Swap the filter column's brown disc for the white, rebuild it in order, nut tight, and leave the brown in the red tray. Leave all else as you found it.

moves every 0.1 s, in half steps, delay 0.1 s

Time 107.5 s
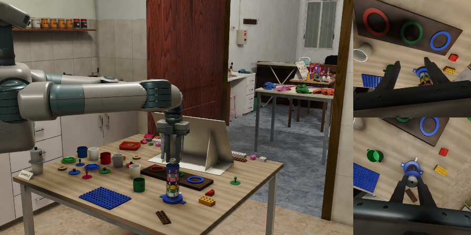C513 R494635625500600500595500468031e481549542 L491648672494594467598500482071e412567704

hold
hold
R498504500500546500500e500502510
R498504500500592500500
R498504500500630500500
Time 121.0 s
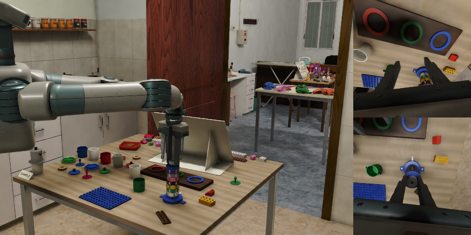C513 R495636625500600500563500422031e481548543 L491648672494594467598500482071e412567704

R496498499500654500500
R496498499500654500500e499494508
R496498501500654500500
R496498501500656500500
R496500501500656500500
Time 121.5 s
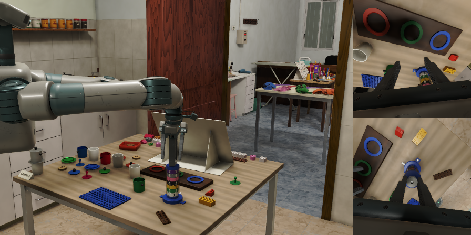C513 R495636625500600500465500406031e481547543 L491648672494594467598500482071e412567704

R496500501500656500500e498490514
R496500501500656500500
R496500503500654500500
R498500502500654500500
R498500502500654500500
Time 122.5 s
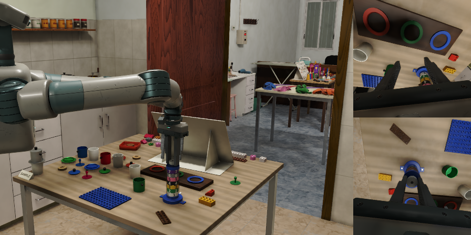C513 R494636625500600500436500576031e480542545 L491648672494594467598500482071e412567704

R500500502500656500500
R500500502500656500500
R500500502500656500500
R500500502500654500500
R500500500500654500500e496486515
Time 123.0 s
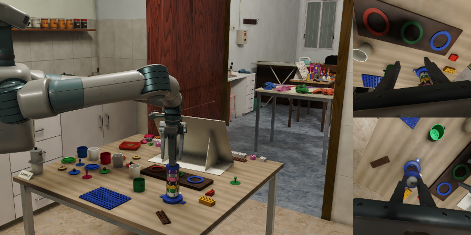C513 R494636625500600500534500594031e479538546 L491648672494594467598500482071e412567704

R500500500500654500500
R500500500500656500500
R500500500500648500500e494484517
R500500498500610500500
hold
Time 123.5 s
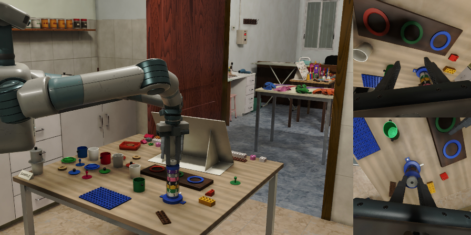C513 R494636625500600500597500524031e478534549 L491648672494594467598500482071e412567704

R500500498500528500500
hold
hold
hold
R500500498500454500513
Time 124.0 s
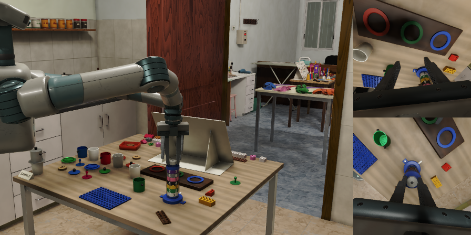C513 R494636625500600500599500512031e478533549 L491648672494594467598500482071e412567704

R500500498500408500500
R498500498500368502500
R498498498500352500500
R496498499500348500500e505526493
R498496498500346500500
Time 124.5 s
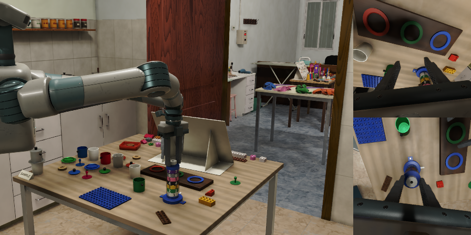C513 R494637625500600500563500578044e479537547 L491648672494594467598500482071e412567704

R498496500502346500500
R498498498500346500500
R498498498500344500500e503524495
R498498498500344500500
R498498500500344500500
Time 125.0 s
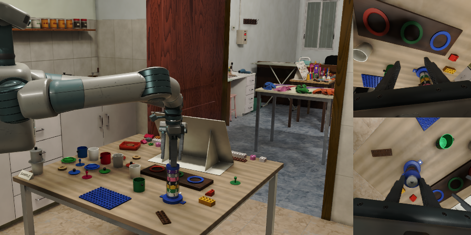C513 R494636625500600500465500594044e480541545 L491648672494594467598500482071e412567704

R498498500500346500500e502520500
R498498500502346500500
R498498498500346500500
R498498498500344500500e501514504
R498498498500344500500
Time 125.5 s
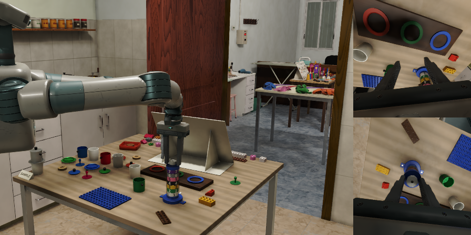C513 R494636625500600500402500517044e480544544 L491648672494594467598500482071e412567704

R498498500500344500500
R498498500500346500500
R498498498500346500500
R498498498500346500500e501512504
R498498498500346500500
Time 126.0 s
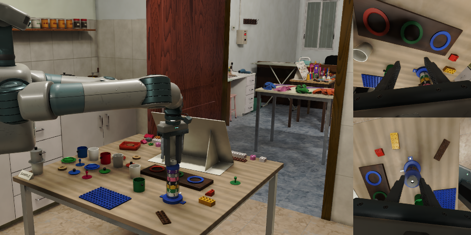C513 R494636625500600500435500424044e480546543 L491648672494594467598500482071e412567704

R498498498500344500500
R498498500500344500500
R498498500500344500500
R498498500500346500500
R498498498500346500500e501510504
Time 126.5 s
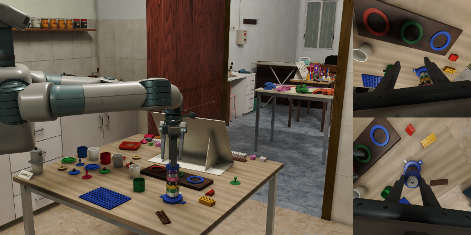C513 R494636625500600500533500406044e481549543 L491648672494594467598500482071e412568704

R498498498500346500500
R498496498500352500500
R498498498500390500500
R498498500500442500460
R498500500500518500460
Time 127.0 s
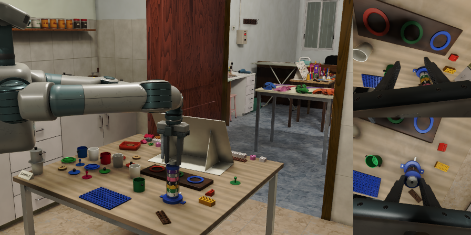C513 R494636625500600500593500463033e481550543 L491648672494594467598500482071e412567704

R498498500500580500467
R498498498500624500500e499492506
R498500498500644500500
R498500498500650500500
R498500500500654500500
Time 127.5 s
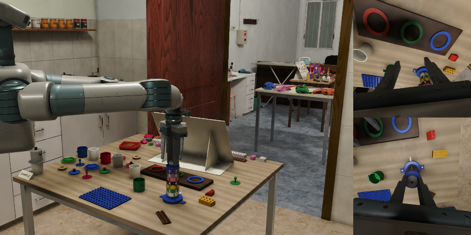C513 R494636625500600500545501411031e481548543 L491648672494594467598500482071e412567704

R498500500498654500500
R498500500498654500500
R498500500498654500500e498492512
R498500500498656500500
R498500500498656500500
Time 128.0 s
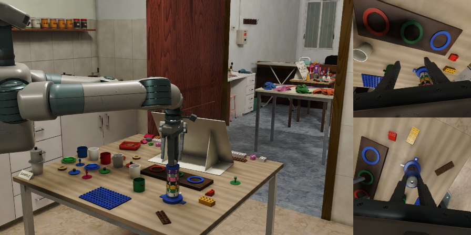C513 R494636625500600500447500415031e480547543 L491648672494594467598500481071e412567704

R498500500498656500500
R498500500500654500500
R498500500500654502500e498490514
R498500502500654502500
R498500502500656502500
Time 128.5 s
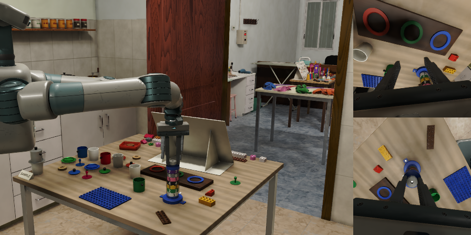C513 R494636625500600500400500503031e480544544 L491648672494594467598500482071e412568704

R498500502500656502500
R498500502500656502500
R498500502500654502500
R500500502500654502500
R500500502500654500500e498490510
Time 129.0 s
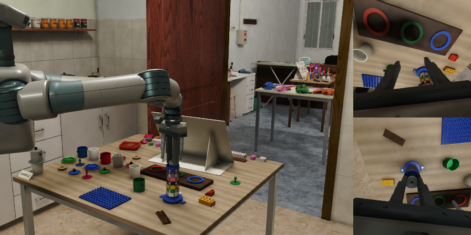C513 R494636625500600500452501588031e480542545 L491648672494594467598500482071e412568704

R500500502502656500500
R500500502502656500500e496482515
R500500500502656500500
R500500500502654500500
R500500500500654500500
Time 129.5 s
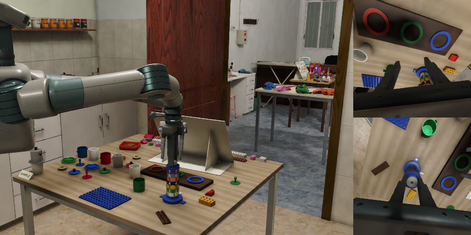C513 R494636625500600500551500586031e479538547 L491648672494594467598500482071e412567704

R500500500500654500500
R500500500500648500500
R500500500500610500500
hold
hold
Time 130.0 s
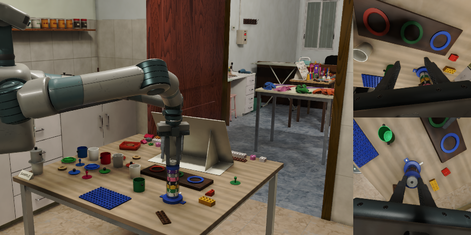C513 R494636625499600500598501518031e478535548 L491648672494594467598500482071e412567704

hold
hold
hold
R500500498500500498513
hold
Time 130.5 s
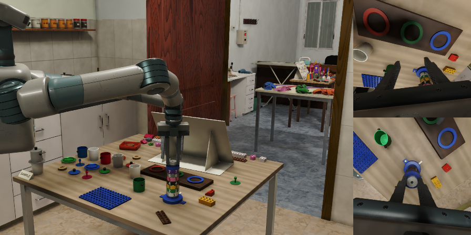C513 R494637625500600500599500514045e478535548 L491648672494594467598500482071e412567704

hold
R498498500500500500500
R496496501500492500500
R496498501500458500500
R498498498500416500500
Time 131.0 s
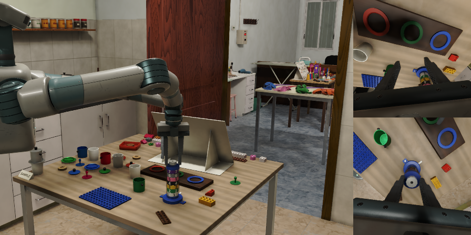C513 R494637625500600500598500519044e478535548 L491648672494594467598500482071e412567704

R498498498500384500500e504518497
R498498498500368500500
R498498498500362500500
R498498498500360500500
R498498500500360500500
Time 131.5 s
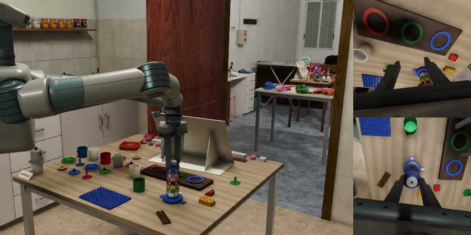C513 R494637625500600500552500586044e479538547 L491648672494594467598500482071e412567704

R498498498500360500500
R498498498500360500500
R498498498502358500500e503520495
R498496498502358500500
R498498498500366500500
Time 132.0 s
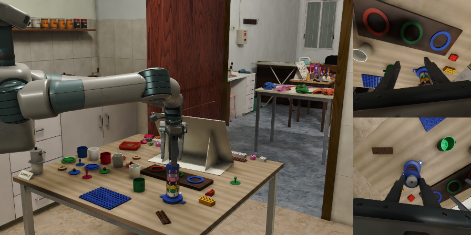C513 R494636625500600500461500592044e480541545 L491648672494594467598500482071e412567704

R498498500500400500500
R498498500
hold
R498498498500492500460
R498498498500498500460
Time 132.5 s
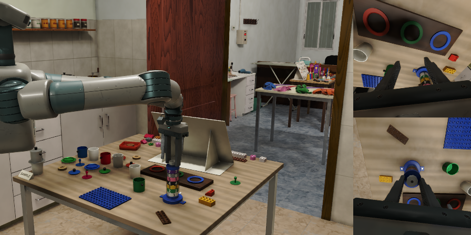C513 R494637625500600500425500567043e480543545 L491648672494594467598500482071e412567704

R498498498500500500460
R498498498500500500490
R498498498500508500490
R498498498500544500490
R498498498500588500500e498492512
R498498500500624500500
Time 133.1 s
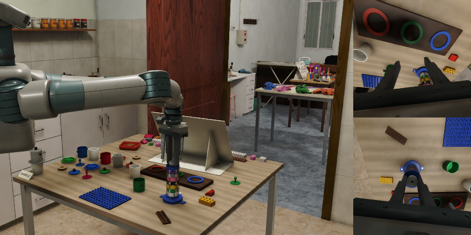C513 R495637625500600500439500579031e480542545 L491648672494594467598500482071e412567704

R498498500500642500500
R498500500500648500500
R498500500500644500500
R496500501500610500500
R496500501500568500500
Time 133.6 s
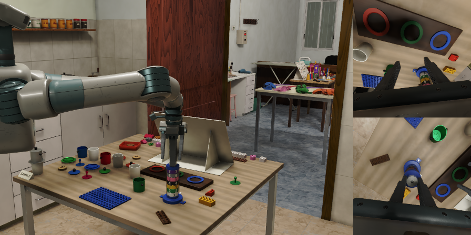C513 R495637625500600500523500597032e479539546 L491648672494594467598500482071e412567704

hold
hold
hold
hold
R496500501500506500525
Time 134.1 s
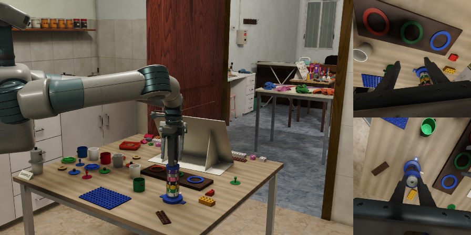C513 R495637625500600500535500594031e479539546 L491648672494594467598500482071e412567704

hold
hold
hold
R500492498500500500534
R500470498
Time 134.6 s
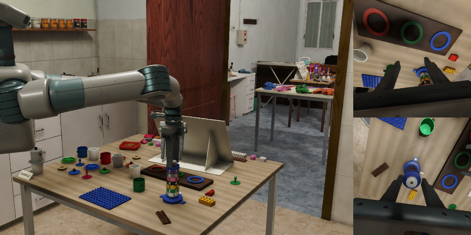C513 R494637625500600500537500593086e479539546 L491648672494594467598500482071e412567704

R499446496
R497422480
R496412458e495450452
R497420424e495450424
R497436397e493458402
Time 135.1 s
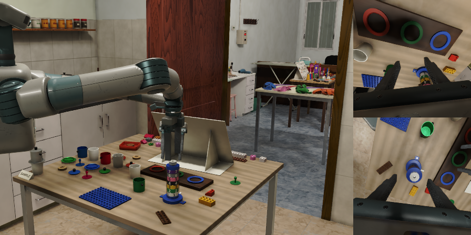C513 R494624620500600500537500593090e478531539 L491648672494594466598500482071e412567704

R496452379e491470386
R495460375e489478384
R496468391
R495476414
R496486448
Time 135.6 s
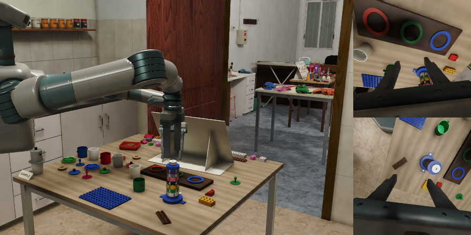C513 R494616598500600500537500593090e476526518 L491648671494594467598500482071e412567704

R496492472
hold
hold
hold
hold
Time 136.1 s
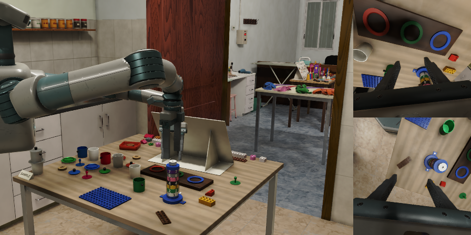C513 R494616595500600500537500593090e476525514 L491648672494594467598500482071e412567704

R498498500
hold
hold
hold
hold
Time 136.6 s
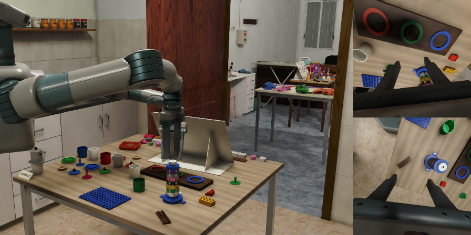C513 R494616595500600500537500593090e476525515 L491648672494594467598500482071e412567704

hold
hold
hold
hold
hold
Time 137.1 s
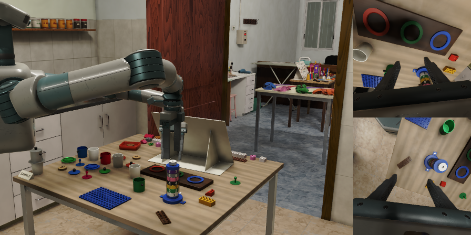C513 R494616595500600500537500593090e476525515 L491648672494594467598500482071e412567704

done
